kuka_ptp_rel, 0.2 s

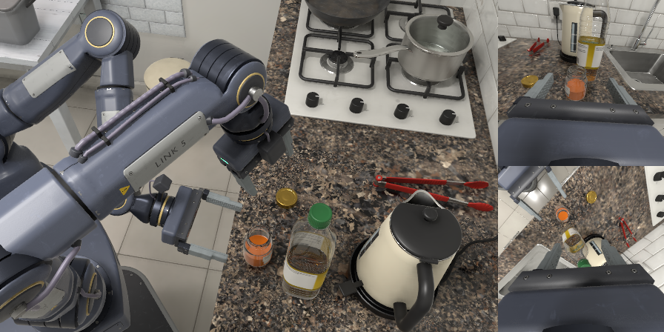R joints -53 -1 -41 87 -26 81 89, 428 -282 312, 28 -5 -96, 94 19 27, 77. L joints -20 69 41 120 10 -69 125, 376 -241 97, 65 -74 -18, -75 -66 0, 105. Torso joints 529. Camera 157 -594 869, 36 48 -80, 81 -58 2

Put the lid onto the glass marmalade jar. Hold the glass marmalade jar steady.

R: PTP_REL {A1 -0.30, A2 0.22, A3 1.47, A4 3.33, A5 -0.78, A6 -3.79, A7 -18.74}
L: PTP_REL {A1 2.04, A2 3.05, A3 -2.62, A4 1.00, A5 -5.70, A6 -1.53, A7 1.34}
L: GRIP(100.0)
